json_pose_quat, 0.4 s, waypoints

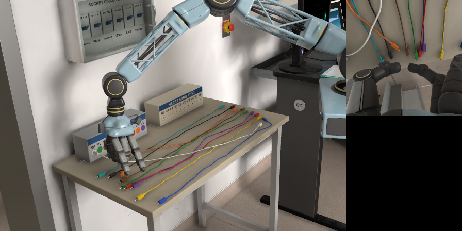R 848 258 75, 1 14 -99, -77 63 8, 15, tips 0 -20 157, 30 123 159, 0 18 160, -30 124 157. Base. Camera 259 1490 799, 27 -88 -38, -96 -27 -6
{"arm": {"position": [0.848, 0.258, 0.075], "rotation": [0.035, -0.426, 0.902, 0.060], "gripper": 0.015, "thumb": [0.000, -0.020, 0.157], "index": [0.030, 0.123, 0.159], "middle": [0.000, 0.018, 0.160], "ring": [-0.030, 0.124, 0.157]}, "base": [0.000, 0.000, 0.000]}

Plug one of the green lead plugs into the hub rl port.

{"arm": {"position": [0.814, 0.291, 0.070], "rotation": [0.020, -0.540, 0.840, 0.042], "index": [0.030, 0.125, 0.157], "ring": [-0.030, 0.125, 0.156]}, "base": [0.000, 0.000, 0.001]}
